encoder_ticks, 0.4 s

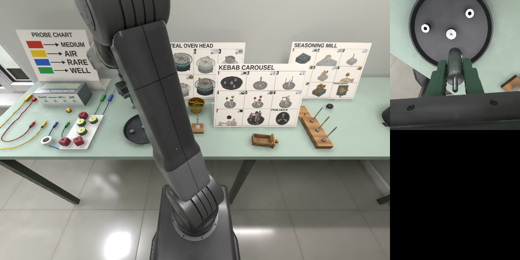R joints -40 27 89 0 64 -6, 451 239 1030, 0 -1 -100, 72 -70 1, 21. Torso joints 469. Base. Head 0 50. Camera -92 1 1506, 64 0 -77, 0 -100 0
1596,2354,3060,2044,2779,1980,21,469,0,0,2048,2047,2617

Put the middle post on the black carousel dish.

1574,2406,3076,2047,2709,2002,0,469,0,0,2048,2047,2617
